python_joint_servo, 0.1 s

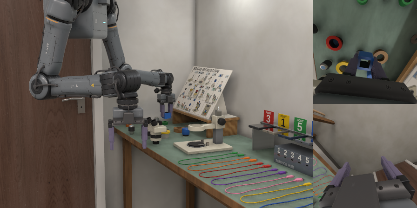R joints -22 -3 20 122 21 -101 35, 269 -380 194, 0 0 -100, -96 -27 0, 94. L joints 8 10 54 74 8 -86 -118, 300 626 105, 0 0 -100, 82 57 0, 39. Torso joints 650. Base. Camera 505 -1591 528, -12 98 -16, 99 12 0
right.servo_j([-0.375, -0.061, 0.345, 2.128, 0.361, -1.769, 0.604])
right.gripper.move(0.094)
left.servo_j([0.133, 0.168, 0.944, 1.291, 0.145, -1.500, -2.067])
left.gripper.move(0.039)
torso.move(0.650)
base.move(0.000, 0.000, 0.000)

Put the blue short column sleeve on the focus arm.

left.servo_j([0.124, 0.145, 0.874, 1.363, 0.095, -1.549, -2.103])
left.gripper.move(0.029)
